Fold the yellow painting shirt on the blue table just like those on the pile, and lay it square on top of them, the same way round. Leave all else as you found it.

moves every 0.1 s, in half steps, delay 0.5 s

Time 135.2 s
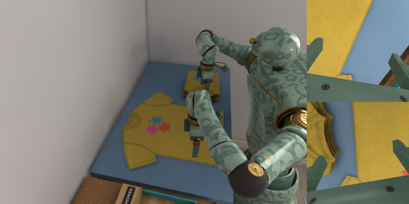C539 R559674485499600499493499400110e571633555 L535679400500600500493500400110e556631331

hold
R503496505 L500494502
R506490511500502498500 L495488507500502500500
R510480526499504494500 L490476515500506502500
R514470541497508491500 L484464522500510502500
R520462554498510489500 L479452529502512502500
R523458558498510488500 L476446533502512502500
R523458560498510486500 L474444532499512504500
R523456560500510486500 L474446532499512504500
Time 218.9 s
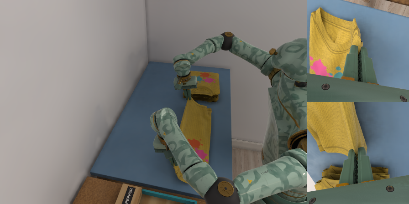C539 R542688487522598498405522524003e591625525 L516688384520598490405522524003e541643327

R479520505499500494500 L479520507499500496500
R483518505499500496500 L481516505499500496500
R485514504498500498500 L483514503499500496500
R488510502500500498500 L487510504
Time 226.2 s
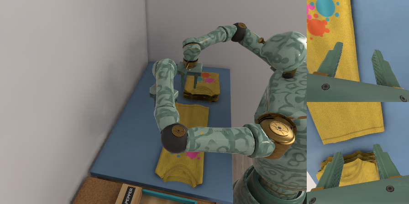C539 R540668487501600503403500524050e602613522 L506668435497600495416501554050e514632367

R498498489 B501500495
hold
hold
hold
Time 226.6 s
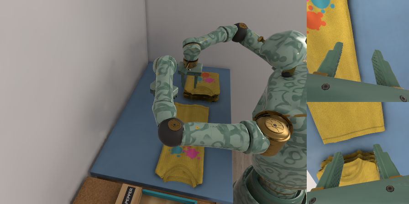C539 R540668487501600503403500524050e603613521 L506668441497600495418500558050e511632374

hold
hold
hold
R502500498500502500500 L502500498500502500500
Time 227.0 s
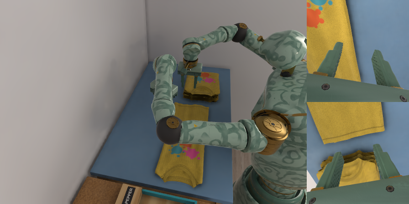C539 R540668487501600503403500524050e603613521 L506668443497600495419500559050e510632376

R505500495500504500500
R511500492498508502500 L502502498500506498500
R516502490498512502500 L504504499500510498500
R518504487498516502500 L504506499502512498500
R521506481497520504503 L505508497502514498503
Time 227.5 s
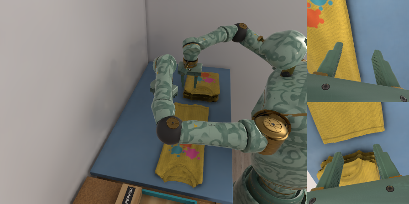C539 R540668487501600503403500524050e603613521 L506668443497600495419500559050e510632376

R526506476495524503500 L507510497501518496500
R529508472495528503500 L507512497501522496500
R529510468495532505500 L507514497503524496500
R530512464495534505500 L507514495503526496500
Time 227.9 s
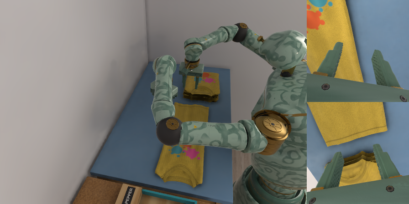C539 R542668486501600502405500530050e604613522 L507669443498600495422501562050e510633376

R526512462493534505500 L509514495501526494500
R523512461493534505503 L509516495501526494503
R519512460493534503500 L507516497503526496500
R515512460493534503500 L507514495503526496500e501512494
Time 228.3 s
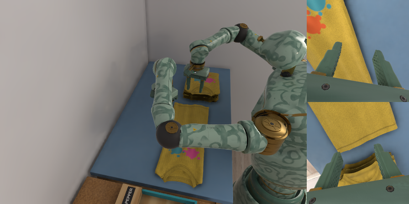C539 R547670481498600499412499547053e606615525 L508671442500600497431502572053e510636375

R509514459495534505500 L507514495503526494500e501508494
R505514458495534505500 L509516495501526494503e501514496
R500514460495534505500 L507514495501524496500
R497514459497534506503 L507514495503524496500
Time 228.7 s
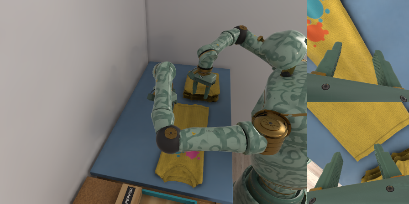C539 R552673474494600496424498565053e606619528 L509674442503600498445504583053e510641373

R495516455499534504500 L509514495503526494500
R496516453499534504504 L509516495503526494500
R496516453499534506500 L507514497503526496500
R494518450499536506500 L507514495501526496503
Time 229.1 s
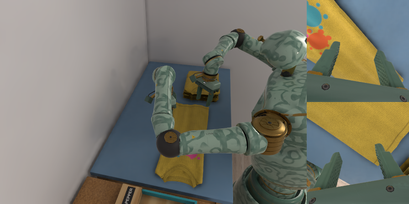C539 R555676464489599494447499585056e603623526 L510679441507600498465504594059e510644372

R494518448499536506500 L509514495501526494500
R493518446499534504503 L509514495503524494500
R492516448499532504500 L507514495503524496500e501506494
R494516450499530506500 L507514495501522496500e499496494
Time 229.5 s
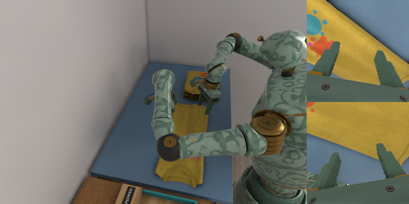C539 R554679455485599495467499595060e597625520 L512682440510599499482503598059e510648371

R495516457499526504500 L507510497501520496500
R494514463499522504500 L504508499502516498503
R495510469501518504500 L505508497502514498500
R498506475500514502500 L505506497500510498500
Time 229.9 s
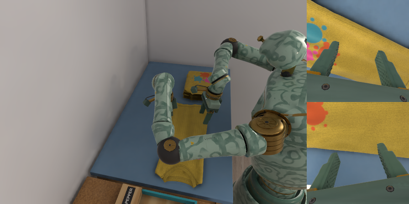C539 R552684443480598500497499600063e591628510 L514685439514599498504502600062e511652371

R499504484500508502500 L504502499500506498500
R500502490500504502500 L502500500500504500500
L502500500500502500500
hold
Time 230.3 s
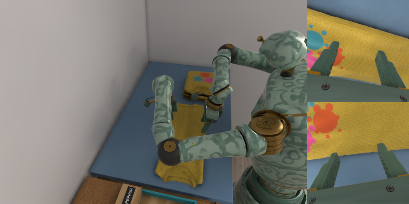C539 R551688433477597504518500598063e586630499 L515688438516599496519500598062e511652371

hold
hold
R500504498 L500504498
R500512498 L498510500
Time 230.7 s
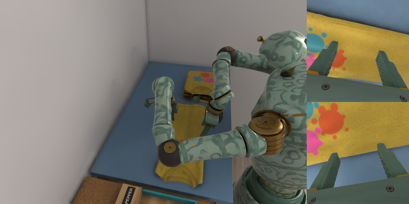C539 R550689429477597506524500597063e584631495 L515689438517598496525500597065e511653370

R498520500 L498518500
R498526500 L498526500
R498530498 L496530499
R498530498 L496530499
R500530500 L498528500
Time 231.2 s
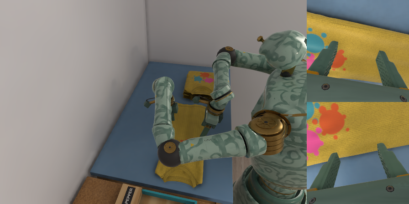C539 R550689429476597506525500597063e584631495 L515689438517598496525500597065e511654370

R500528500 L498528500
R498522498 L498522500
R500514498 L498514500
R500506500
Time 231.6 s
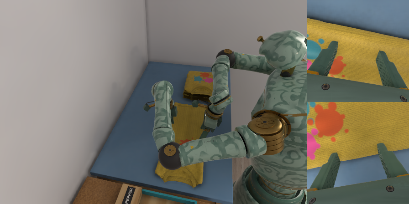C539 R549695429476597506525500597063e584635494 L514695438517598496525500597065e512658370

hold
L502498498500500500497
R502500498
hold
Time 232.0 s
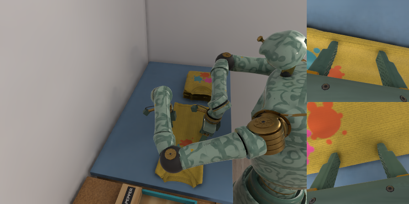C539 R549701429476597506525500597063e583639494 L514701438517598496525500597065e513662370

hold
hold
hold
R500500500 L500500500500500500503
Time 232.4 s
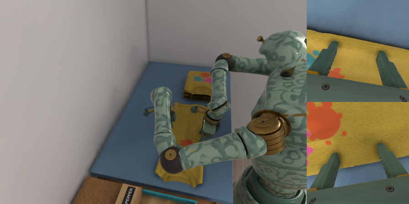C539 R549702429476597506525500597063e583639494 L513702438517598496525500597065e513662370

R500502500 L500504500
R502506500 L502506500
R502506500 L502506500500500500497
R500506500 L502506500
R500506500 L500506500
R500506500 L500506500
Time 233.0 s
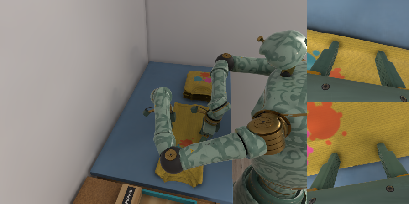C539 R549703429476597506525500597063e583639494 L513702438517598496525500597065e513662370

R500508500 L500506500
hold
R502506500 L502502498500500500503
R502506500500502498500 L500502498
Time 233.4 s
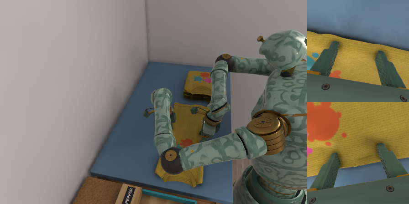C539 R549704429476597506525500597063e583640494 L513704438517598495525500597062e513663370

L500502500
L500500500500500502497
hold
hold
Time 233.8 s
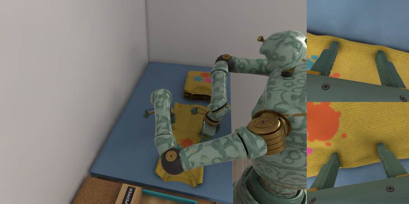C539 R549705429476597506525501597063e583641494 L513705438517598496525500597062e513664370

hold
hold
R500506500 L500502500
hold
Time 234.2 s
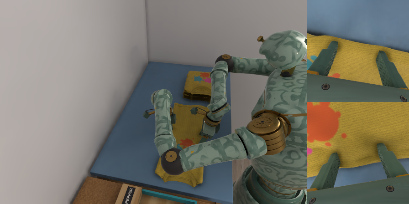C539 R549705429476597505526501597063e583641494 L514705438516599495525500597062e514664370

L500504500500500500503
hold
L500504500
L500506500
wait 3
L500506498
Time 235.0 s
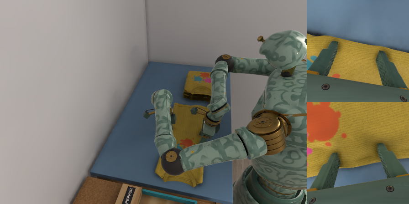C539 R549705429476597506526501597063e583641494 L513705438516599496525500597065e514665370

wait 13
L500508500
hold
L500506498
hold
hold
hold
hold
L500508500
hold
hold
hold
L500506498
hold
hold
hold
hold
hold
L500508500
hold
hold
hold
R500508500
hold
R500506500
hold
hold
L500506498
hold
hold
hold
L500508500
hold
hold
hold
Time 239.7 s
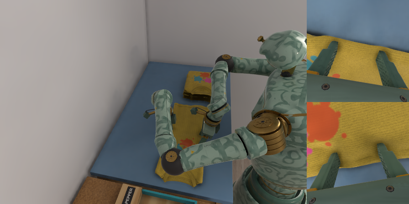C539 R549705429476597506526501597063e583641494 L513706438516599496525500597065e514665370

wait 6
R500508500 L500506498
hold
hold
R500506500
hold
hold
hold
L500508500
R500506500502500500490 L500508500500500500490
R500508500502500500490 L500508498500500500490
R500508500500500498490 L500508498500500500490
R502506502500500498497
hold
hold
R500506502502500498490 L500506500500500498490
R500508502502500498490 L500506498500500498490
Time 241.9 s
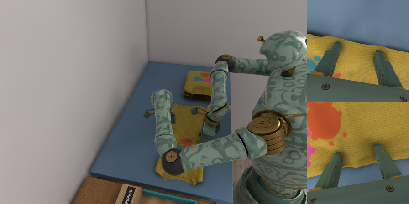C539 R549705428476597506525501597053e583641493 L513706438516599496525500597055e514665370

R500508500502500498497 L500508498498500500497
hold
R502506502500500500490 L500508500500500500490
R502506502500500500490 L500508500500500500490
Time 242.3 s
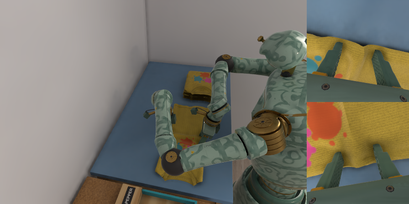C539 R549705428476597505525501597050e583641494 L513706438516599496525500597050e514665370

R500508502502500498497 L500508498500500500497
hold
hold
hold
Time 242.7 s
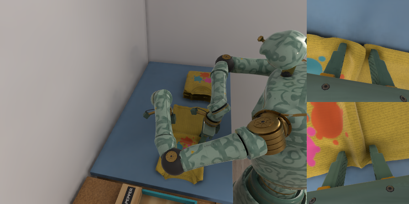C539 R549705428477597506525500597038e583641493 L513706438517599496525500597038e514665370

R500506502500500500490 L500506500498502500490
R500506502500500498490 L500508500498502500490
R500508502500500498496 L500508500500500500497
hold
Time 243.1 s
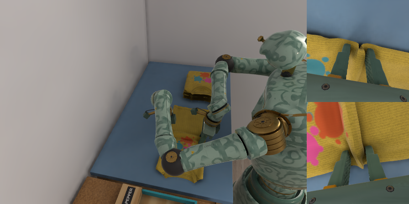C539 R549705428476597506525500597026e583641493 L513705438517599496525499597026e514665370

L500508498500500500497
R500506502
hold
hold
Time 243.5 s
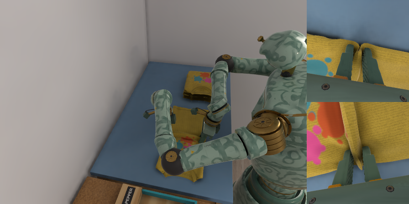C539 R549705428476597505525501597017e583641494 L513705438517599496525500597016e514665370

R500508502502500500493 L500506498498500500494
R500508502502500500493 L500508498498500500494
hold
R500506502
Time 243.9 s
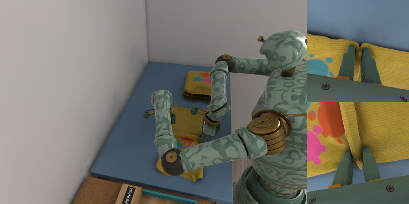C539 R549705428477597505525501597017e583641494 L513706438517599496525499597011e514665370

hold
hold
hold
R500508502
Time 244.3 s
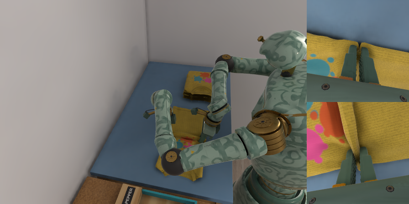C539 R549705428476597506525500597009e583641493 L513705438517599496525500597007e514665370

hold
hold
R500506502
hold
hold
hold
R500508502 L500506498
hold
L500508498
R500506502
hold
hold
hold
R500508502
hold
hold
R500506502
hold
hold
hold
R500508502
hold
hold
R500506502
hold
hold
hold
R500508502
hold
hold
R500506502
hold
hold
hold
R500508502
hold
hold
R500506502
hold
hold
R500508502
hold
hold
R500506502
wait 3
R499504504500500498500 L500504498
R501500504501500496500 L500500498
R501492504 L500490498
R500480502 L500480498500502500500
R500470500502502500500 L502470500
R502462500 L502462500
R502454500502500498500 L502454498502500498500
R500450500504500499500 L502448498504500499500
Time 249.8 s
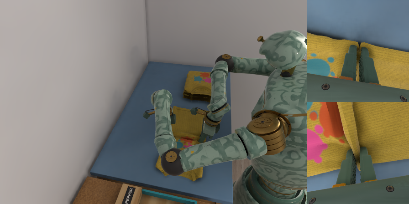C539 R549704429477597506525500597009e583640494 L513705438517598496525500597007e514664370

R500446498504500499500 L500446500504500499500
R502444498504500499500 L500446500504500499500
R502446500506500499500 L502446500504500499500
R500446500506500499500 L502444498504500499500
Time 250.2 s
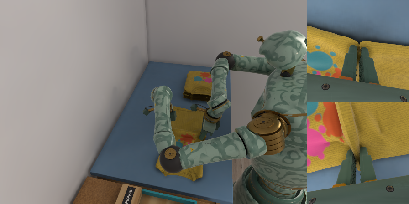C539 R549700429477597507526499597008e583636494 L513700438517598496526500597007e512660370

R500446500507500497500 L502446498507500497500
R502446500509500497500 L502446500509500497500
R504446501509500497500 L502446502509500497500
R504446501509500497500 L504446501509500497500
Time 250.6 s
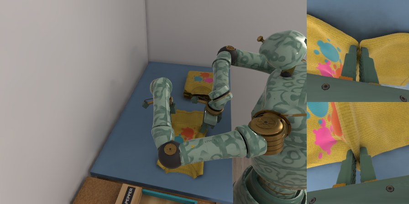C539 R549687429478597510526496597008e584628492 L513688438518598499525496597007e511653369

R504448503511500498500 L506446501511500498500
R504448503512500498500 L506448501511500498500e502470490
R506448503512500498500 L506448503511500498500
R508448503511500498500 L507448505511500496500
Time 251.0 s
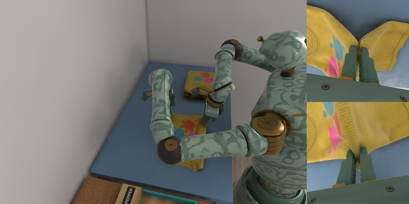C539 R549676429480597514525492596008e586618489 L514677438519598503525492596007e510646368

R507448505511500498500 L507448505511500496500
R507450507511500498500 L507450507511500498500
R507456509511500498500 L507456507509500497500
R507462509509500497500 L509462509509500497500
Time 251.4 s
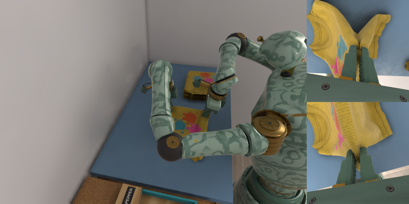C539 R550665429481596521525484595008e589609484 L514665438520597511525484596007e511639366

R507470507507500497500 L507468509506500499500
R505476507506500499500 L505476505506500499500
R505484505 L506484503e503486496
R502490502 L504490503e503486496
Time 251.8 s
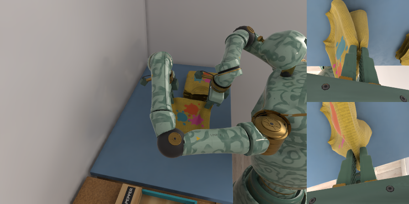C539 R551652431483594529525475594008e593600479 L515653439523595519525475594007e511634366

Le502490498
Re496506501
hold
hold
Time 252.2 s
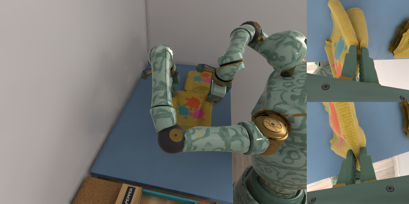C539 R552645432485593534524470592008e596595476 L517646441524594524524470592007e511631366

hold
hold
hold
hold
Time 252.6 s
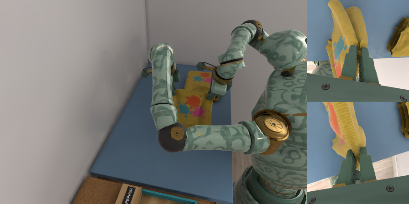C539 R552644433485592535524469592008e596594476 L517645442524594524524470592007e512629366

hold
hold
hold
hold
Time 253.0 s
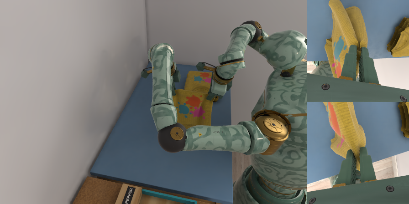C539 R552644433485592535524469592008e596595477 L517645441524594524524470592007e511629366

hold
hold
hold
hold
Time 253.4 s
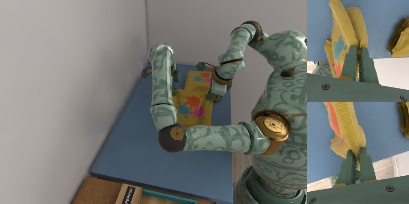C539 R552644433485592535524469592008e596595477 L517645442524594524524470592007e511629366

hold
hold
hold
R504492501502500500500 L502492502502500498500
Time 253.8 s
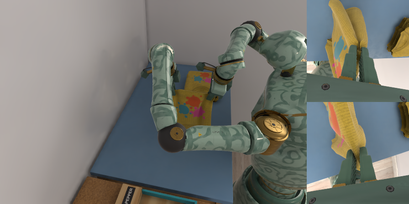C539 R552644433485592535524469592008e596595477 L517645442524594524524470592007e511629366

R506488503 L503486505504500499500e503486496
R507488507504500501500 L507486507
R508488511 L508488511504500501500
R509488518504500499500 L509488518504500499500
R511488522507500497500 L511486522506498499500
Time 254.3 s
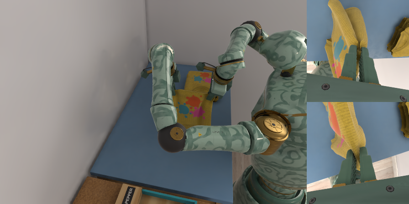C539 R552644433485592535524469592008e596595477 L517645442524594524524470592007e511629366

R514484527507500497500 L512484526508498499500
R515482531508500499500 L516482529508500499500
R519482535508500499500 L517482533508498499500
R519482535507498497500 L517482535508498499500
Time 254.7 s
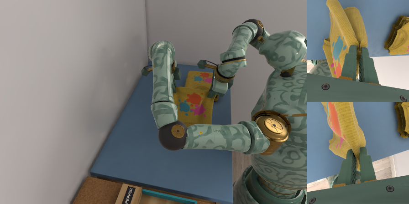C539 R553642434484592537524467591008e598593477 L518642443525593526524468592007e512627366

R518482537507498497500 L518482537508498499500
R518484537506500499500 L518484537506498501500
R520486538506500499500 L518486537506498501500
R520488538506500499500 L518488537506500501500
